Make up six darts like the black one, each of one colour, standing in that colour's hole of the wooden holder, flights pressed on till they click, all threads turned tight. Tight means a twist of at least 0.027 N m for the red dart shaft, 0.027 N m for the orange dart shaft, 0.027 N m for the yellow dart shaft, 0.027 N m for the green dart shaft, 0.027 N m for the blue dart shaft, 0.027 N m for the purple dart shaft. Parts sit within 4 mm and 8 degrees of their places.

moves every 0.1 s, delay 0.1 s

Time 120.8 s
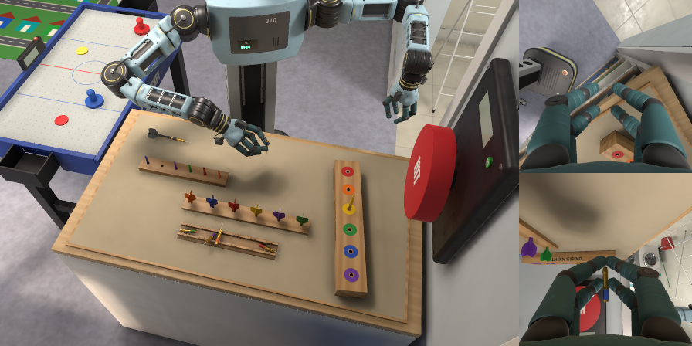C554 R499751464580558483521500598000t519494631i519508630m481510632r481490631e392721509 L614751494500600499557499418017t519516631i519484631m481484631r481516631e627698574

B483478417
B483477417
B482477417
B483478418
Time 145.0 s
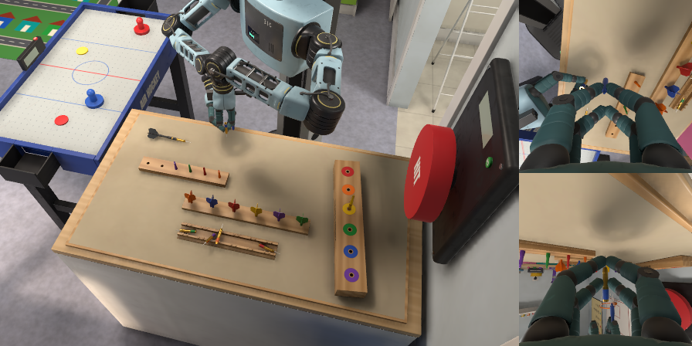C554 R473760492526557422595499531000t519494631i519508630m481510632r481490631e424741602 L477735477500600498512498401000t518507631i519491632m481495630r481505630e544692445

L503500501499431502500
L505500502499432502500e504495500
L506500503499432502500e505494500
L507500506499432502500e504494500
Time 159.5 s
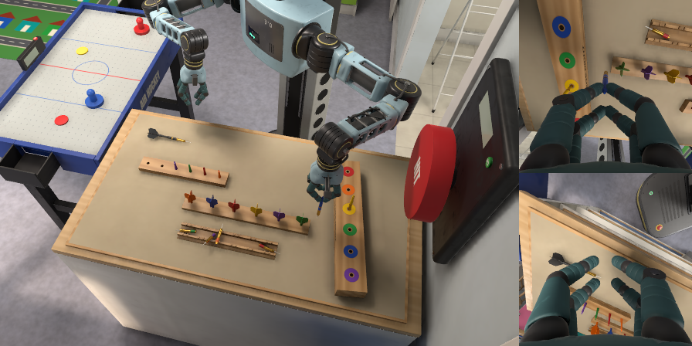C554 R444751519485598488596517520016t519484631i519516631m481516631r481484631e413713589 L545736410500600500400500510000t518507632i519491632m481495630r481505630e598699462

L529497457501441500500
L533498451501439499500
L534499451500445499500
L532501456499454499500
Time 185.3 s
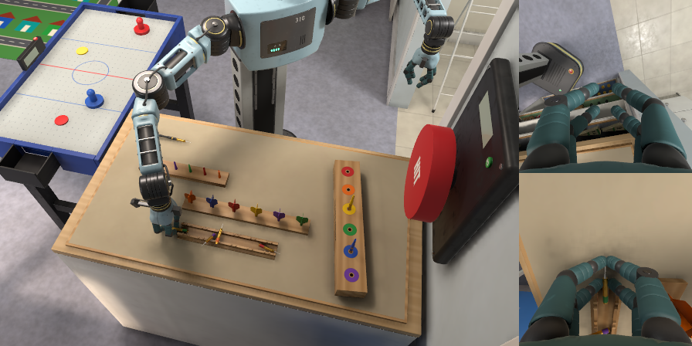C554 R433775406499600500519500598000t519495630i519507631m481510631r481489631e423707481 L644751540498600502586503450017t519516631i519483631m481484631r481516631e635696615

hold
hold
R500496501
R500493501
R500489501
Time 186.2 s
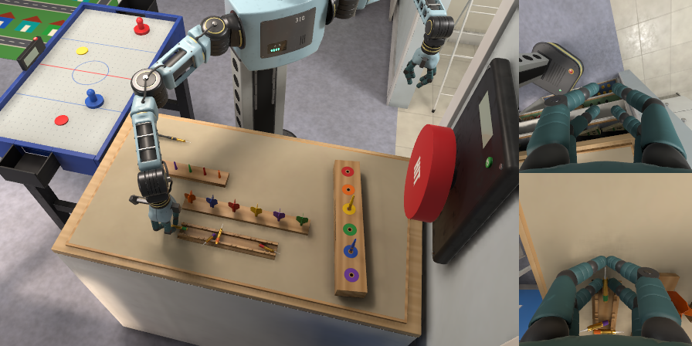C554 R434771406499600500520500598000t519495630i519508630m481510631r481489631e423706482 L644751540498600502586503450017t519516631i519483631m481484631r481516631e635696615

hold
R500499501
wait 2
R506495505500499497500
R515490510500498493500
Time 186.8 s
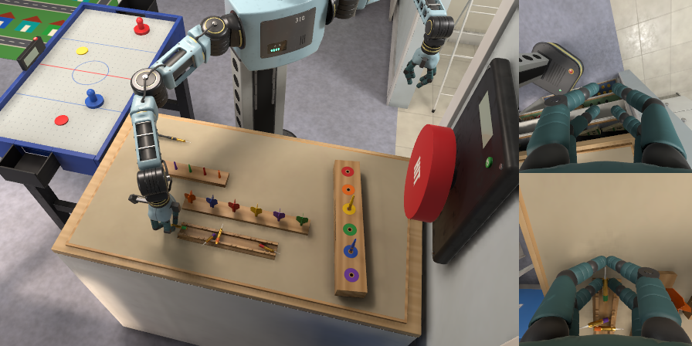C554 R434770406500600500519500598000t519495630i519508630m481510631r481489631e423706481 L644751540498600502586503450017t519516631i519483631m481484631r481516631e635696615

R528482518501498486500
R540476524501497481500
R550472530502496476500
R556471533501496473500
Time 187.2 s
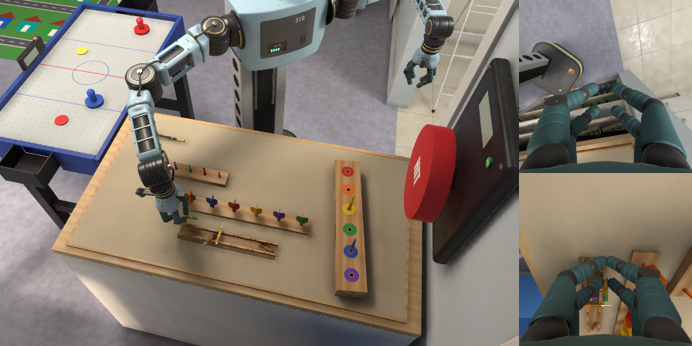C554 R444764412515599501516497599000t519495630i519508630m481510631r481489631e419704485 L644751540498600502586503450017t519516631i519483631m481484631r481516631e635696615

R560473536501496471500
R562475537501495470500i500497499
R564477538501495470500
R565479538501495469500
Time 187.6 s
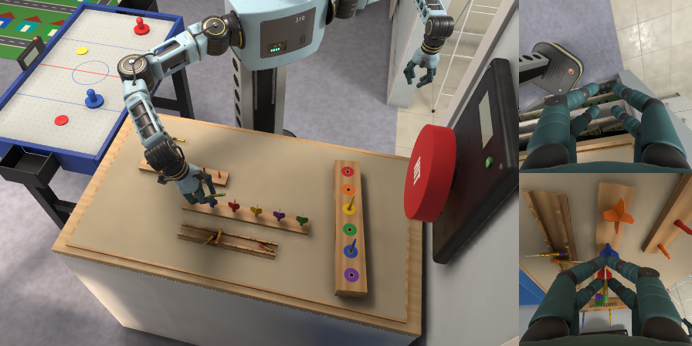C554 R465755423546589502509493599000t519495630i519508630m481510631r481489631e412702492 L644751540498600502586503450017t519516631i519483631m481484631r481516631e635696615

R566482538501496469500
R567484538500496468500
R568487538500497468500
R569489538499497468500
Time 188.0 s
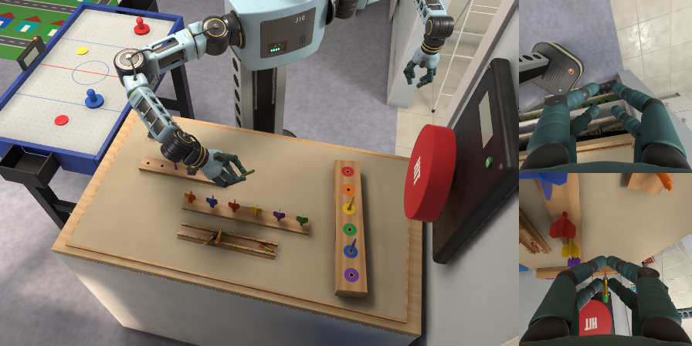C554 R489749436573568505501491600000t519495630i519508630m481510631r481489631e409701497 L644751540498600502586503450017t519516631i519483631m481484631r481516631e635696615

R570491539499498468500
R570493539498498468500
R571496539498498468500e512516483
R571499539498499469500e520527478
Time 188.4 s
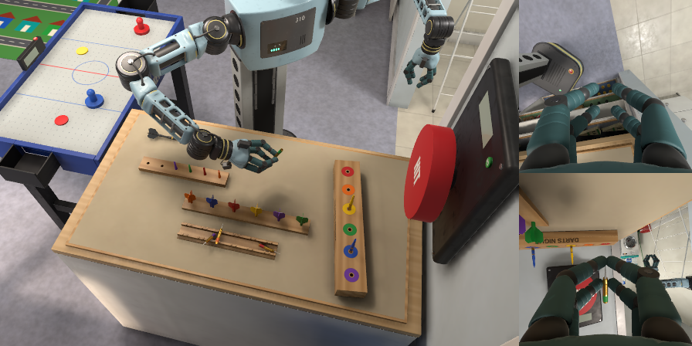C554 R514745448593537507495494600000t519495630i519508630m481510631r481489631e409703496 L644751540498600502586503450017t519516631i519483631m481484631r481516631e635696615

R569502537498500470500e526536476
R564505535498500472500i500496499
R552506528498501478500
R537505521499501484500
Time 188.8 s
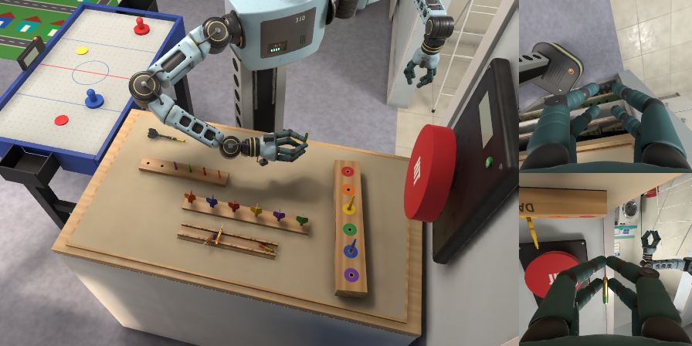C554 R537745461600503508492499600000t519495630i519508630m481510631r481489631e417713489 L644751540498600502586503450017t519516631i519483631m481484631r481516631e635696615

R521503512500501490500
hold
hold
hold
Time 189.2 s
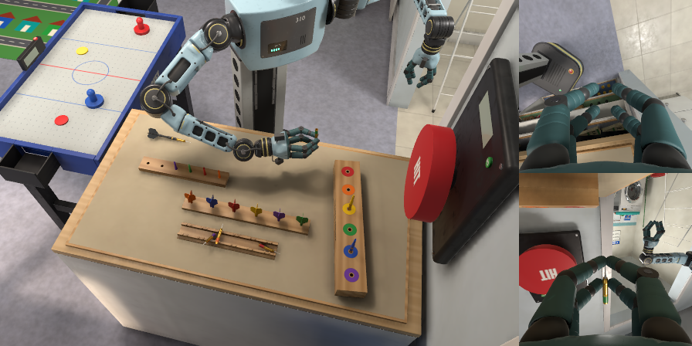C554 R545746464599492507493500600000t519495630i519508631m481510631r481489631e423724487 L644751540498600502586503450017t519516631i519483631m481484631r481516631e635696615

hold
B500500498
B500500492
R499499501 B500500482
B500500472
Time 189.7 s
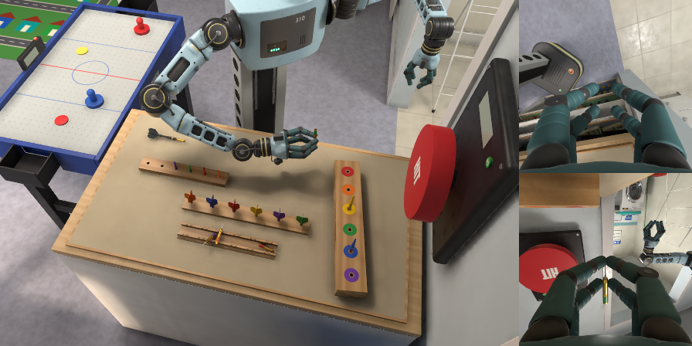C554 R543746464600492506494500600000t519495630i519508631m481510631r481489631e423724488 L643751538498600502586503449017t519516631i519483631m481484631r481516631e635696614

B500500462
B500500454
B500500446
B500500439
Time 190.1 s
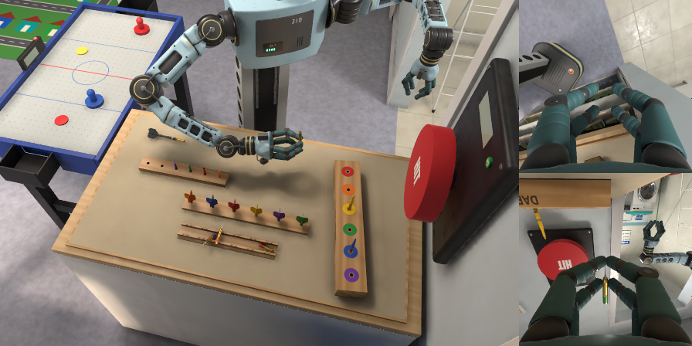C554 R530746461599492494506500600000t519495630i519508631m481510631r481489631e414724498 L638751523498600502579503439017t519516631i519483631m481484631r481516631e639696601

B500500433
B500499427
B500499423
B500500419
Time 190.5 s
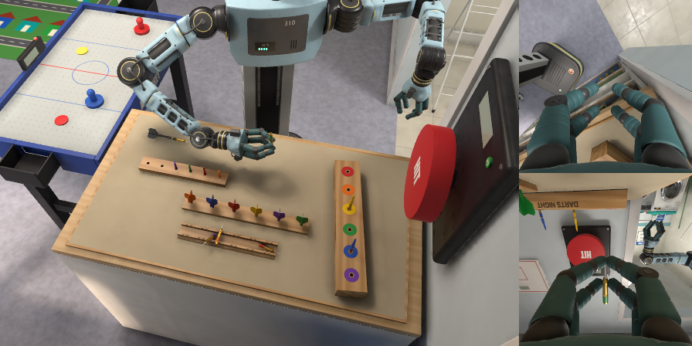C554 R507746460596492474526500596000t519495630i519508631m481510631r481489631e401724519 L625751499499600503565503424017t519516631i519483631m481484631r481516631e642696576

B500500417
B501500416
B501500417
Ri500497498 B500500419
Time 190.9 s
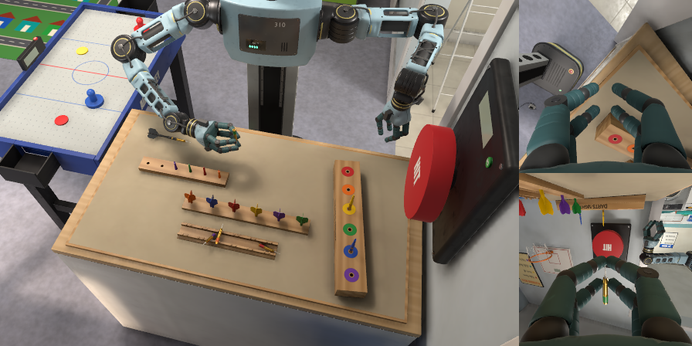C554 R480746465587492451549500587000t519495630i519508631m481510631r481489631e391724547 L604751474500600503545503411017t519516631i519483631m481484631r481516631e639696545

B500499421
B500499425
Ri500497499 B500500429
B500500435
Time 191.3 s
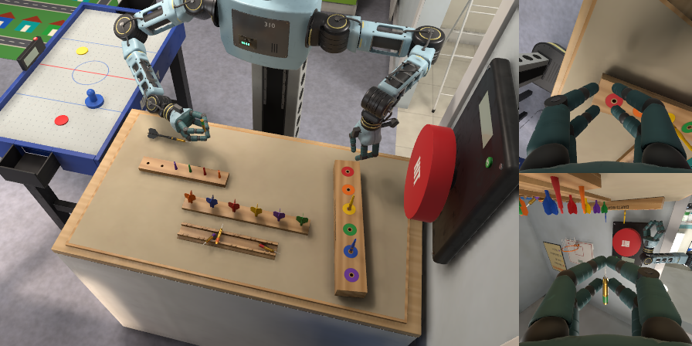C554 R456746476574492433567500574000t519495630i519508630m481510631r481489631e388724577 L579751456500600503523503403017t519516631i519483631m481484631r481516631e629696517

B500500442
B500500450
B500500458
B500500466
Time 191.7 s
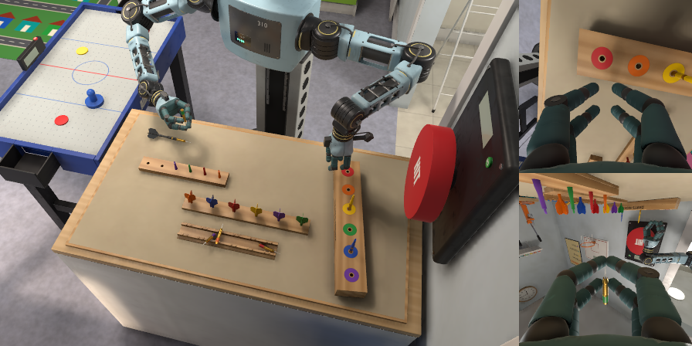C554 R440746487561492422579500562000t519495630i519508630m481510631r481489631e391724598 L559751447501600503507503400017t519516631i519483631m481484631r481516631e617696498

B500500476
B500500486
hold
hold
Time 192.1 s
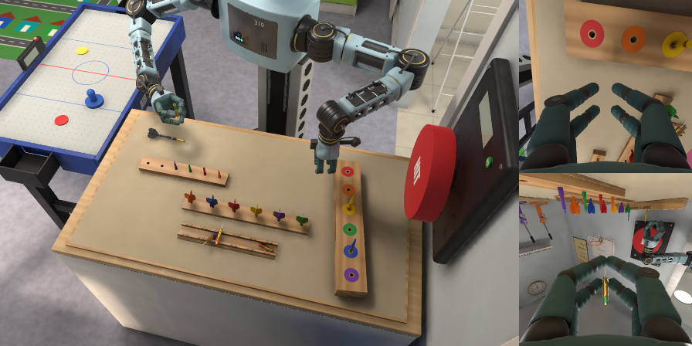C554 R435746492556492418582500557000t519495630i519508630m481510631r481489631e393724608 L550751445501600503500503400017t519516631i519483631m481484631r481516631e611696490

hold
hold
L491500502t500503500i500498500m500497500r500503500
L480501504500501500500i500497500m500496500r500504500
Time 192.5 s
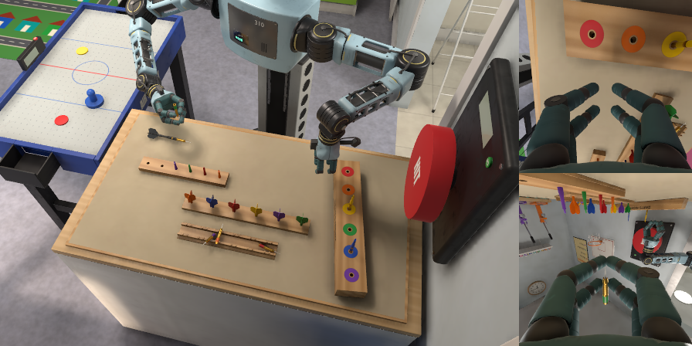C554 R435746492557492418582500557000t519495630i519508630m481510631r481489631e393724608 L551751445501600503501503400017t519516631i519483631m481484631r481516631e611696490

L462502506499502500500t500503500m500497500r500503500
Ri500496499 L448503507499503500500
L435504509499504500500
L428505510499504500500
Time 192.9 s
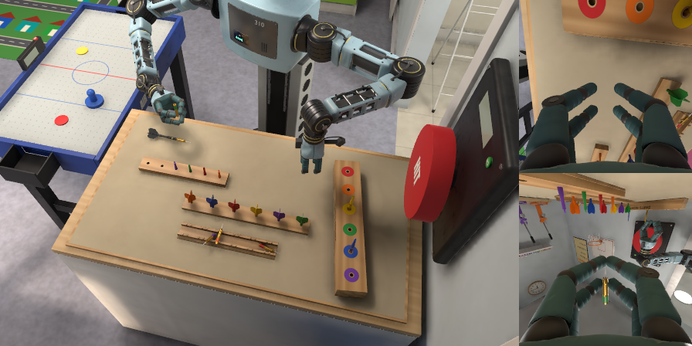C554 R435746491556492418582500557000t519495630i519508630m481510631r481489631e393724608 L538752446501600502498502400023t519519631i519481631m481481631r481519631e606698483

L424505511498504501500
L424505511498504501500e440510457
L423505512498504501500e435508462
L423505511499504501500
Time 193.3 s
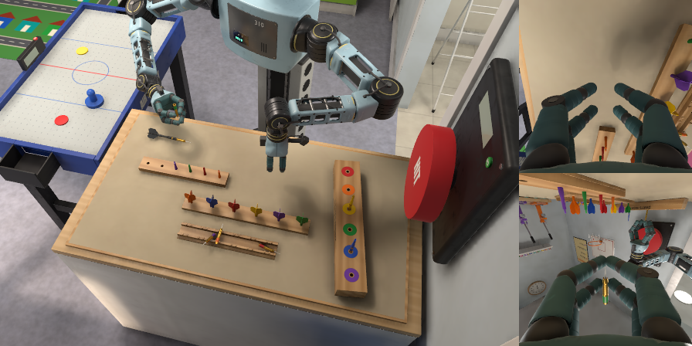C554 R435746491556492418582500557000t519495630i519508631m481510631r481489631e393724608 L512754450502600500493500400023t519519631i519481631m481481631r481519631e589702467

L423505511499504501500
L424506511499504501500
L424505511498504501500
L424505511498504501500
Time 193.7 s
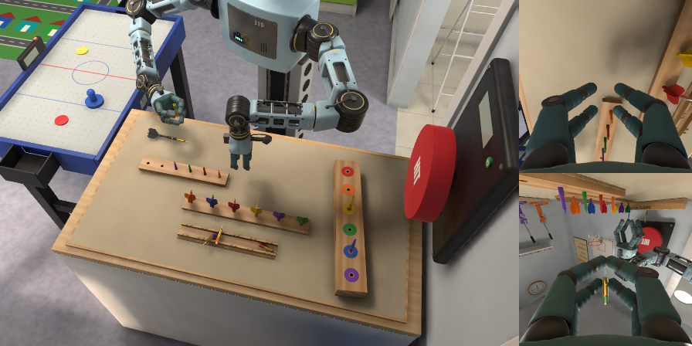C554 R435746491556492418582500557000t519495630i519508631m481510631r481489631e393724608 L485756453502600500489500401023t519519631i519481631m481481631r481519631e564704457

L424505511498504501500e424501503
L425505510498504501500e425499510
L428505509498504501500e427499517
L433504509498504501500e433498522
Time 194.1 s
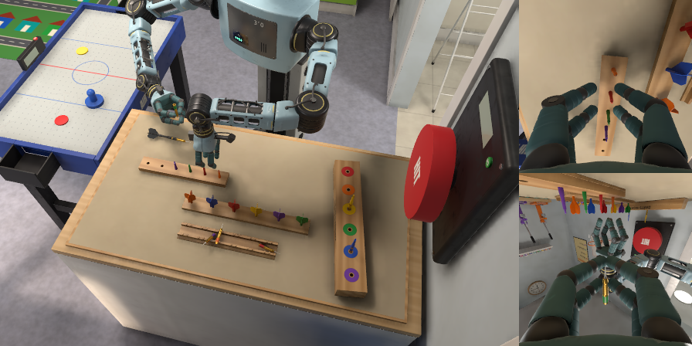C554 R435746492556492418582500557000t519495630i519508631m481510631r481489631e393724608 L459758457502600498484499401023t519519631i519481631m481481631r481519631e538705457

L447504507498503501500
L462502505
L480500502
L492499500499501501500
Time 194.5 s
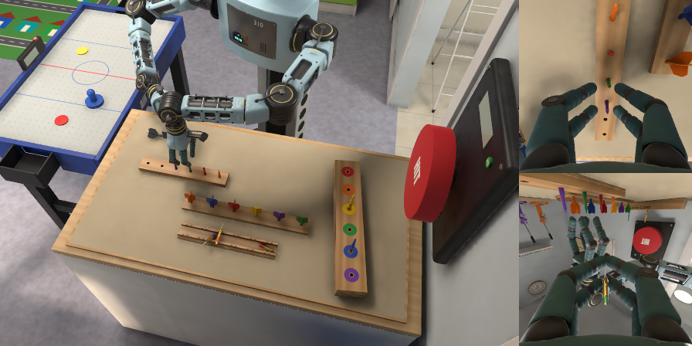C554 R435746492556492418582500557000t519495630i519508631m481510631r481489631e393724608 L441759460503600497481497402023t519519631i519481631m481481631r481519631e518705465

hold
Ri500497498
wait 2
Ri500497499
L502500500
